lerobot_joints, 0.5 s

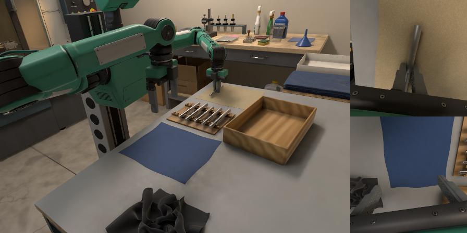R joints 118 57 -95 124 -67 97 -112, 438 -242 216, 0 0 -100, 0 100 0, 110. L joints 89 81 -96 133 85 -85 -44, 398 362 15, 1 0 -100, 99 -11 1, 11. Torso joints 502. Base. Camera 799 -794 514, -45 76 -48, 87 48 -6
{"right_j1.pos": 117.9, "right_j2.pos": 56.9, "right_j3.pos": -94.5, "right_j4.pos": 123.6, "right_j5.pos": -66.8, "right_j6.pos": 97.2, "right_j7.pos": -112.4, "right_grip.pos": 100, "left_j1.pos": 89.4, "left_j2.pos": 80.8, "left_j3.pos": -96.4, "left_j4.pos": 133.1, "left_j5.pos": 84.5, "left_j6.pos": -84.7, "left_j7.pos": -43.6, "left_grip.pos": 10, "t1.pos": 502.3, "forward.pos": 0.0, "left.pos": 0.0, "turn_left.pos": 0.0}

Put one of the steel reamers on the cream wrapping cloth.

{"right_j1.pos": 117.9, "right_j2.pos": 56.8, "right_j3.pos": -94.5, "right_j4.pos": 123.6, "right_j5.pos": -66.8, "right_j6.pos": 97.2, "right_j7.pos": -112.4, "right_grip.pos": 100, "left_j1.pos": 89.1, "left_j2.pos": 80.7, "left_j3.pos": -96.4, "left_j4.pos": 133.1, "left_j5.pos": 84.2, "left_j6.pos": -84.4, "left_j7.pos": -43.6, "left_grip.pos": 0, "t1.pos": 502.3, "forward.pos": 0.0, "left.pos": 0.0, "turn_left.pos": 0.0}
